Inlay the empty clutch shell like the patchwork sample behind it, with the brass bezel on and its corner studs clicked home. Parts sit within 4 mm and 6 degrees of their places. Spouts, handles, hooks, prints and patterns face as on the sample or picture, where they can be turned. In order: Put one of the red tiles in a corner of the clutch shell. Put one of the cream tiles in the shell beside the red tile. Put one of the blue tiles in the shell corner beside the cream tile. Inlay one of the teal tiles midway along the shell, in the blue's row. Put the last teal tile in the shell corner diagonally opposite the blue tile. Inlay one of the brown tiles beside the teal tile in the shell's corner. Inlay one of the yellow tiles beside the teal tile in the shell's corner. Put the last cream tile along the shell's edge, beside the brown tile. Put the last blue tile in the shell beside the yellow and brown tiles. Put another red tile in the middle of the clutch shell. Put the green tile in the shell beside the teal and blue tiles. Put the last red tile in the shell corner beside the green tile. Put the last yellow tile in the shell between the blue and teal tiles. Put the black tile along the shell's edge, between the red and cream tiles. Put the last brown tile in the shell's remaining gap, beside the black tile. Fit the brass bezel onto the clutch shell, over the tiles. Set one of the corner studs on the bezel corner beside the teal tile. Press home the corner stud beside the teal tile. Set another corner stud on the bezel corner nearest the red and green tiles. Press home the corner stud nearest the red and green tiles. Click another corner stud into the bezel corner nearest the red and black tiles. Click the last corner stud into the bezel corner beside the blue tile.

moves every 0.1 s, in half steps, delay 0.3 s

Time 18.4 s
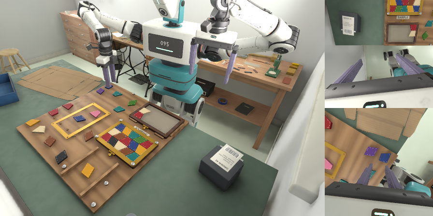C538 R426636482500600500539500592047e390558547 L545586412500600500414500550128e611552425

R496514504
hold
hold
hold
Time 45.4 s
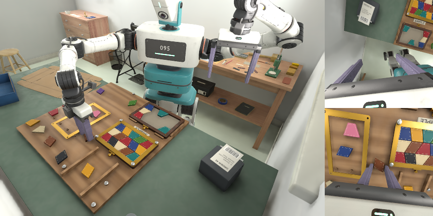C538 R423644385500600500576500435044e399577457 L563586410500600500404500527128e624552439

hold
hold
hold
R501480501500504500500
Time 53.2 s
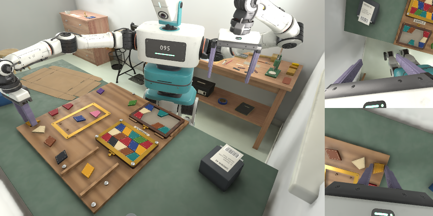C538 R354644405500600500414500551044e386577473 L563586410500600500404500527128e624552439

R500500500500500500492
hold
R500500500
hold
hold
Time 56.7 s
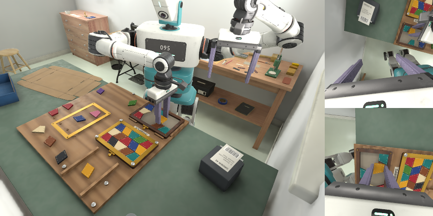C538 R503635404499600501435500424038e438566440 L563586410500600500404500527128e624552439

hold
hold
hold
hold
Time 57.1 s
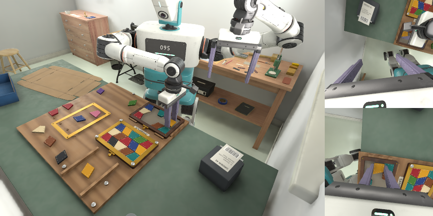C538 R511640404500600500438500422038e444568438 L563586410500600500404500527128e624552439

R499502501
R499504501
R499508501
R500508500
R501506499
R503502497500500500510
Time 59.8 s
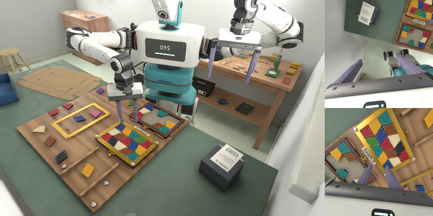C538 R462635401501600500401501488047e408565453 L563586410500600500404500527128e624552439

R397500492500566503500
R398500490499566501500
R398500490500564500500
R397500492500564500500
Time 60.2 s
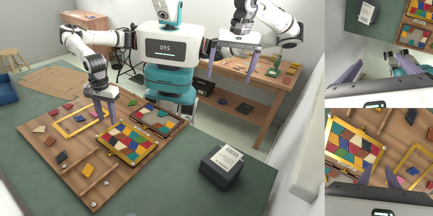C538 R437635399500600500409500542047e396565463 L563586410500600500404500527128e624552439

R395500493501562501500
R394500492500560503500
R394500492500558503500
R392500491499556501500
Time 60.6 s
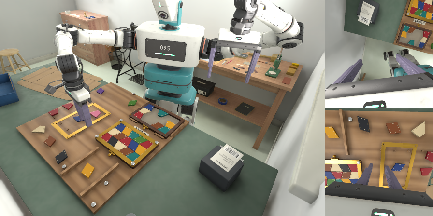C538 R414635398501600500440501580047e390566470 L563586410500600500404500527128e624552439

R390502491500550500500e500502500
R390504491501546501500
R404506490500536503500
R421514493499526501500
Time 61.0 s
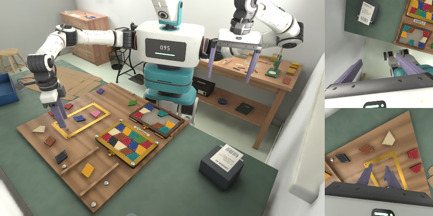C538 R391635397501600500480500598047e388568471 L563586410500600500404500527128e624552439

R450520497499514501500
R477524498
hold
R499504499
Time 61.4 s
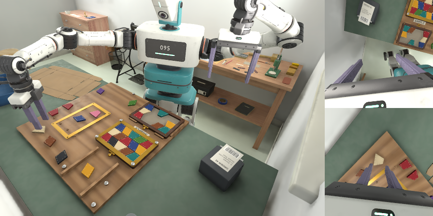C538 R372637395501600500503500600047e390570468 L563586410500600500404500527128e624552439

R500500500
hold
hold
R499510499500500500497
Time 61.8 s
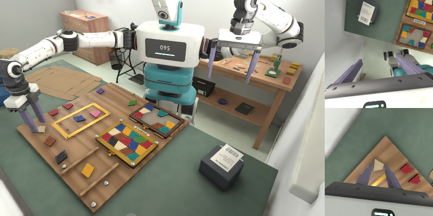C538 R369640395500600500505500600047e390572467 L563586410500600500404500527128e624552439

R497520497
R499522499
R500518500
R500510500
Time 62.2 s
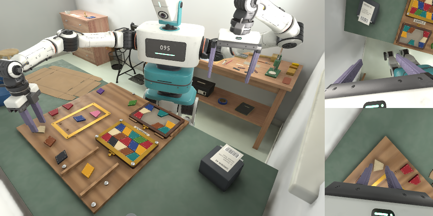C538 R369640395500600500505500600047e390572467 L563586410500600500404500527128e624552439

hold
hold
R500500500500500500492
hold
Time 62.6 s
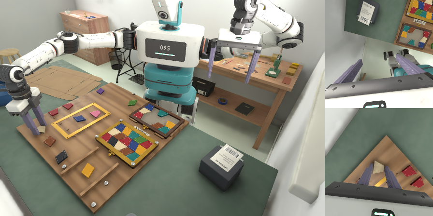C538 R369644395500600500505500600044e390574467 L563586410500600500404500527128e624552439

hold
hold
hold
hold
R504480501500498500497
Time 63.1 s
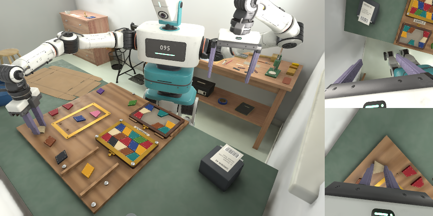C538 R369644395500600500505500600038e390574467 L563586410500600500404500527128e624552439

R514460503500494500500
R547452506500478500500
R579460510500464500500
R598476514500452500500
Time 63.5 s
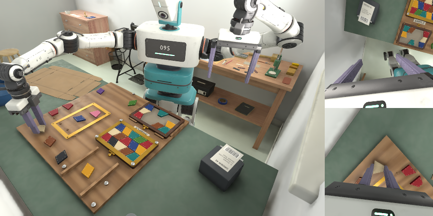C538 R370640395500600500503500600038e390572468 L563586410500600500404500527128e624552439

R605490515501444499500
R605498515501440499500
R603500514501436499500
R601500514501434499500e508490491
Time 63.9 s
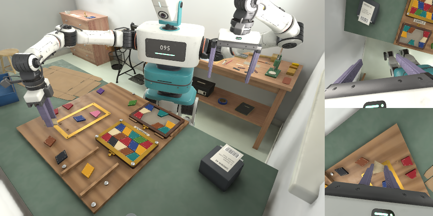C538 R387635397499600499475500597038e388568472 L563586410500600500404500527128e624552439

R599500512501432499500e513490487
R596500512500430497500e514494483
R596500512500428497500e517494480
R596500512501428499500
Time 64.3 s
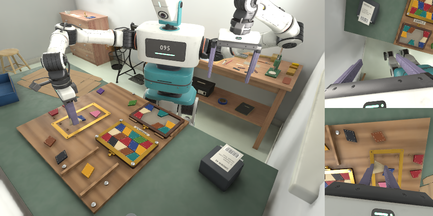C538 R409634400499600500432499574038e388566472 L563586410500600500404500527128e624552439

R596500512501430499500
R598500514501430499500
R598500514501430499500
R598500514501432499500
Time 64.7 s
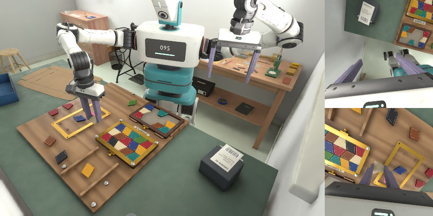C538 R433634402499600500402499521038e394565466 L563586410500600500404500527128e624552439

R598500514500432497500
R601500514499434499500
R602500512499438499500
R605502512501444499500
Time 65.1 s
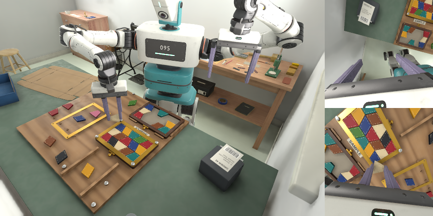C538 R452634404500600501403500476038e400564459 L563586410500600500404500527128e624552439

R603504514501448499500e564496462
R592510514500458500500
R577516510499470499500
R547522506500484497500
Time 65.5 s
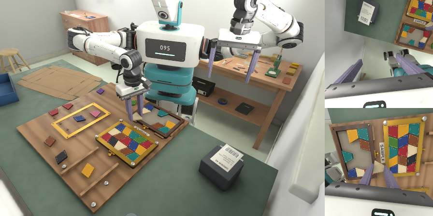C538 R478635407500600501427500431038e415564448 L563586410500600500404500527128e624552439

R518522501
R504514499
R501506499
hold
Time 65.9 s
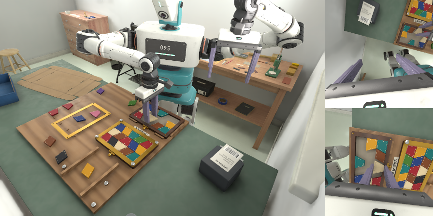C538 R489638409500600500438500422038e422565444 L563586410500600500404500527128e624552439

R499500501
hold
hold
hold
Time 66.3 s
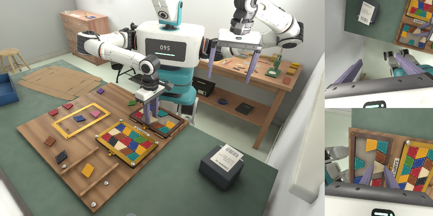C538 R489640409500600500438500422038e423567444 L563586410500600500404500527128e624552439

R500502500
R499506501
R499508501
R500508500
R501506499
R500504497499500501510
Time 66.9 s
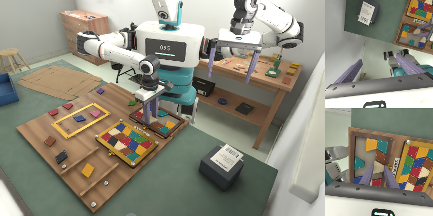C538 R489640409500600500438500422038e422567444 L563586410500600500404500527128e624552439

R499500499499500501509
R500500500500500500500
hold
R500500500
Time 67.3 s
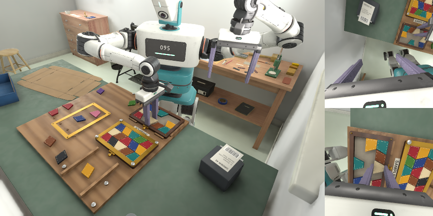C538 R489641408500600500438500422038e423567444 L563586410500600500404500527128e624552439

hold
hold
hold
R492484500
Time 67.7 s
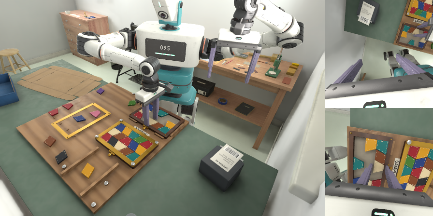C538 R489641409500600500438500422047e423567444 L563586410500600500404500527128e624552439

R476468502500496500500
R442468502500484500500
R408478503500472500500
R391490503500464500500
R388498506500458500500
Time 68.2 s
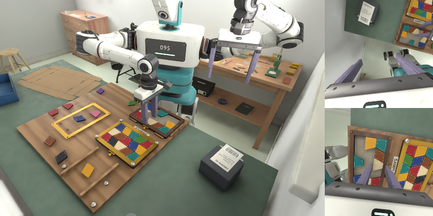C538 R485637409500600500440500420047e417565447 L563586410500600500404500527128e624552439

R388500506501454501500
R390500505501452501500
R393500505501450501500e443508556
R393500505501448501500e447510557
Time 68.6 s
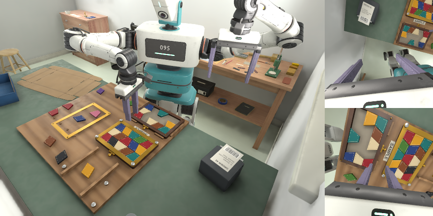C538 R464635410500600499461499408047e404567455 L563586410500600500404500527128e624552439

R390500505501448501500e453510557
R390502505501452501500
R390502505500456500500
R391502503500458500500
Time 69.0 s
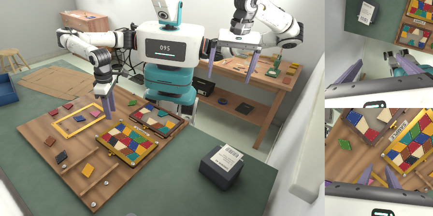C538 R441635412500600500497500400047e391570468 L563586410500600500404500527128e624552439

R404508504501468501500
R422514506501478501500
R451520502499488501500
R479522499499496501500
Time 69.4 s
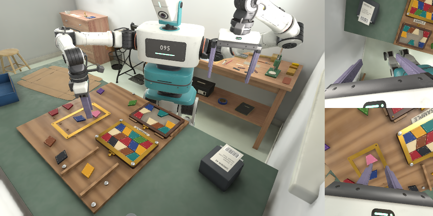C538 R417635413501600500530499405047e382573480 L563586410500600500404500527128e624552439

R494514500
hold
hold
hold
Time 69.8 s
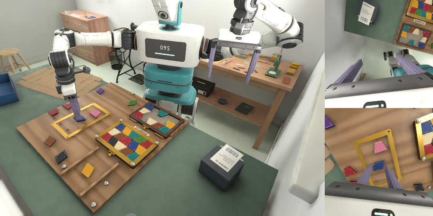C538 R405639414501600500540500408047e380576485 L563586410500600500404500527128e624552439

hold
R501510499500500500497
R503520500
R501522501
R500518500
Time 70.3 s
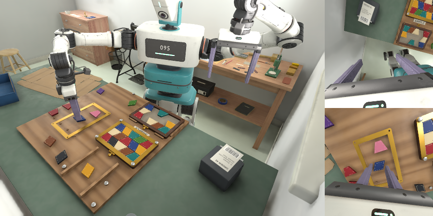C538 R405641414500600500540500408047e380576485 L563586410500600500404500527128e624552439

R500510500
hold
hold
R500500500500500500492
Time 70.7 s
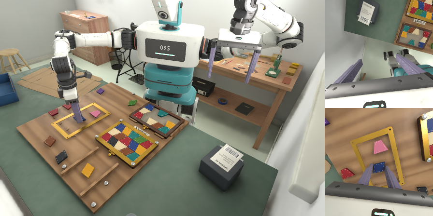C538 R405644414500600500540500408044e380577485 L563586410500600500404500527128e624552439

hold
hold
hold
hold
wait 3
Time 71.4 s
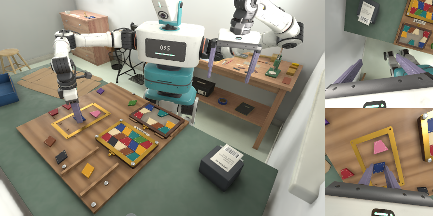C538 R405644414500600500540500408038e380577485 L563586410500600500404500527128e624552439

R504478499500502500497
R514458500500504500500
R548454499500512500500e511474483
R585462499500522500500e521474464
R607476498501530501500e527476454
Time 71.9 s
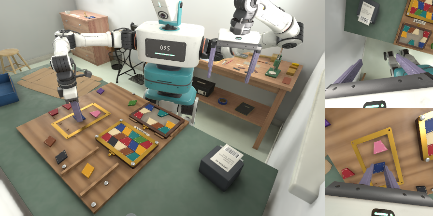C538 R406641414500600500539500408038e380577484 L563586410500600500404500527128e624552439

R616492498500534500500
R616500498500538500500
R615500497500542497500
R615500497500544497500
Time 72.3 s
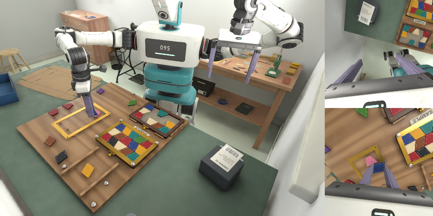C538 R425634413499600500522500403038e384572478 L563586410500600500404500527128e624552439

R616500498499546499500
R613500498500546500500e564480442
R613498498500544500500
R615500497499542499500
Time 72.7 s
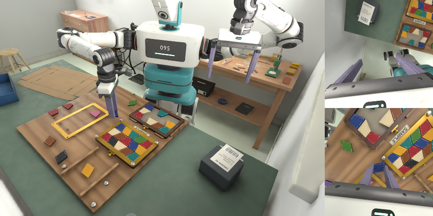C538 R453635412500600500487500401038e397568461 L563586410500600500404500527128e624552439

R616502498499540499500
R615500497499538499500
R613502498499534499500
R600510497499526499500
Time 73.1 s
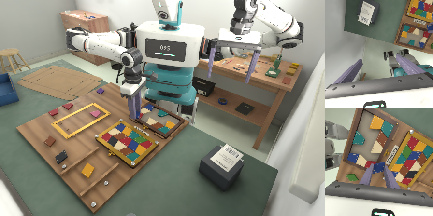C538 R475634411499600500460500409038e409565452 L563586410500600500404500527128e624552439

R581516497499518499500
R548522499500510497500
R520524500
R504516501
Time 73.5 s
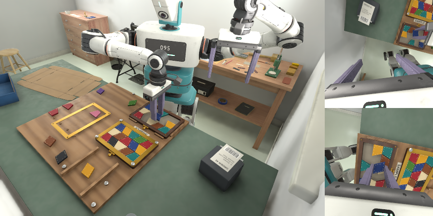C538 R498636410499600500440500420038e428564442 L563586410500600500404500527128e624552439

R500504500
hold
hold
R500500500
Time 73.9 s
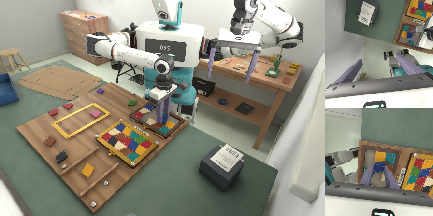C538 R502640410501600500438500422038e434567440 L563586410500600500404500527128e624552439

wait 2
R500502500
R501506501
R501508501
R500508500
R501506499
R501504499500500500510
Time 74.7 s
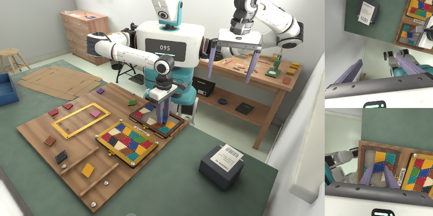C538 R502640410501600500438500422038e434567440 L563586410500600500404500527128e624552439

R501500499499500501509
hold
R500500500500500500500
hold
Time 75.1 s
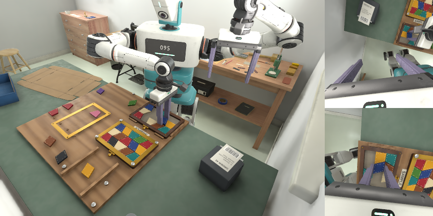C538 R503641410500600500438500422038e434568440 L563586410500600500404500527128e624552439

hold
hold
hold
hold
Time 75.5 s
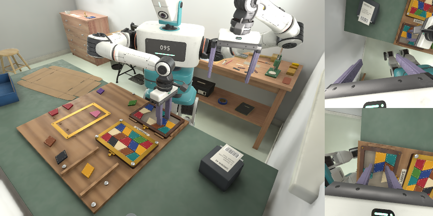C538 R503641410500600500438500422047e434567440 L563586410500600500404500527128e624552439

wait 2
R489482503
R472466506
R435468512e442476522
R401480519
R382490525
R376498528501498501500
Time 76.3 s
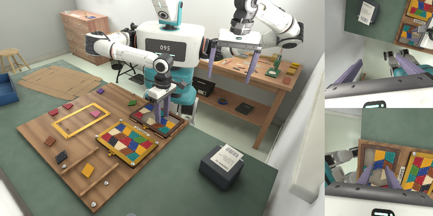C538 R500638411500600500438500422047e431566441 L563586410500600500404500527128e624552439

R376500528
R376500528501498501500
R375500526501498501500
R375500526501498501500e421510585
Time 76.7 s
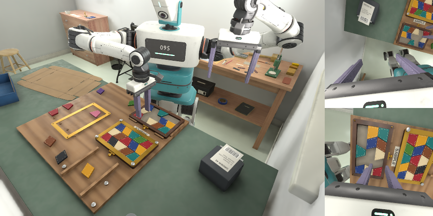C538 R476635416500600499438500421047e410564451 L563586410500600500404500527128e624552439

R376500528501498501500e429510590
R377500526501498501500e439514592
R377502526501498501500
R375500526501498501500
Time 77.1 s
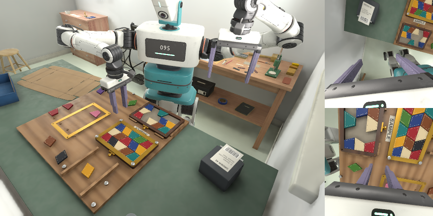C538 R449635422500600499440500420047e390567469 L563586410500600500404500527128e624552439

R376500528
R377500526501498501500
R377500526
R379502525
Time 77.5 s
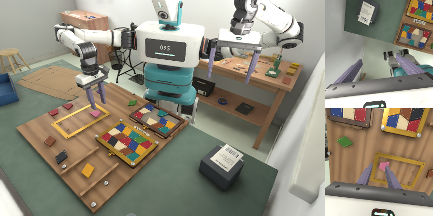C538 R422635429501600500441500419047e379571490 L563586410500600500404500527128e624552439

R394508523
R415514518500498503500
R448520511
R477522503
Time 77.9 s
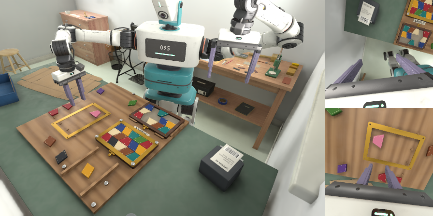C538 R393636436501600500441500419047e374577509 L563586410500600500404500527128e624552439

R494514500
R499504501500500500500
R500500500
hold
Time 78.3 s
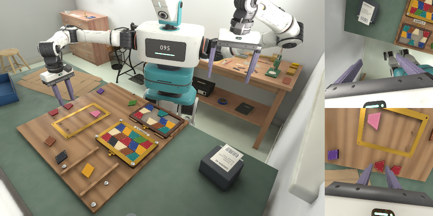C538 R383639438500600500442500418047e374579512 L563586410500600500404500527128e624552439

hold
hold
R501510499500500500497e501492499
R501520499e500496500
R500520497
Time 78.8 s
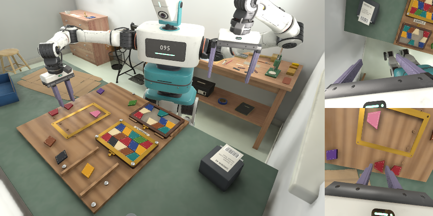C538 R383640438500600500442500418047e374579512 L563586410500600500404500527128e624552439

R500518500500502500500
R500510500
hold
R500500500
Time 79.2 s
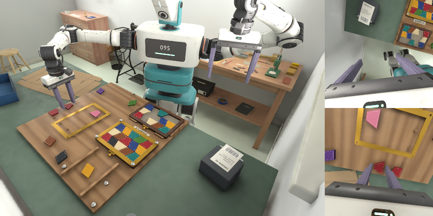C538 R383643438500600500442500418047e374578512 L563586410500600500404500527128e624552439

R500500500500500500492
hold
hold
hold
